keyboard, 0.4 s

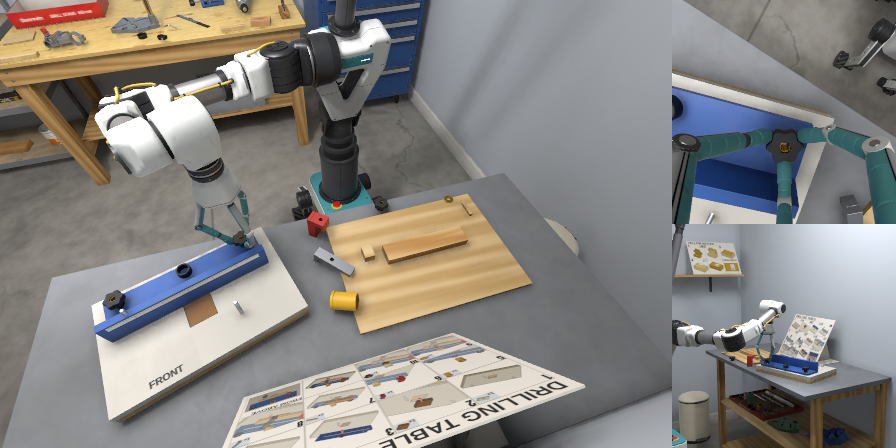R -224 578 406, 2 100 1, 95 -2 30, 29, tips 0 -20 198, 18 12 199, -18 11 199. Base. Camera 654, -2 79 61, 100 2 0

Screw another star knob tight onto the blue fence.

> e42 x15
